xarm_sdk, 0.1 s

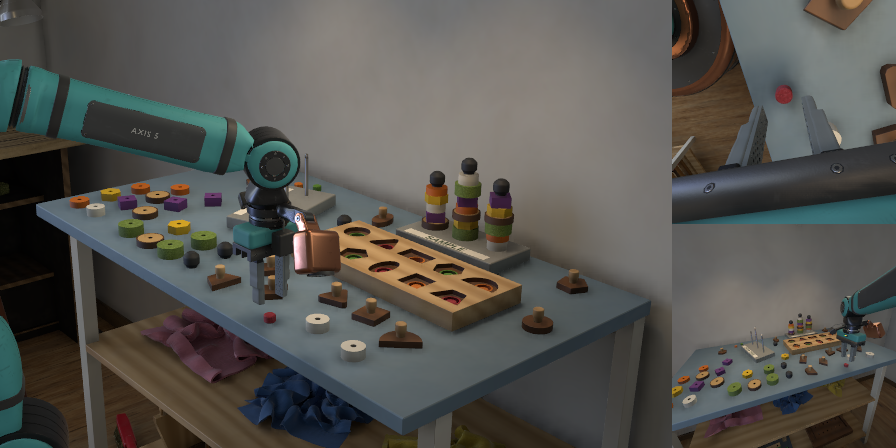R 462 -14 873, 0 0 -100, 91 42 0, 36. Camera 119 -1398 1512, 29 89 -34, 95 -31 1
arm.set_servo_cartesian([461.8, -14.3, 872.7, -179.8, 0.0, 114.9])
arm.set_gripper_position(279)

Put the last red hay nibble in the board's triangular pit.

arm.set_servo_cartesian([460.6, -14.1, 856.2, -180.4, -0.2, 114.9])
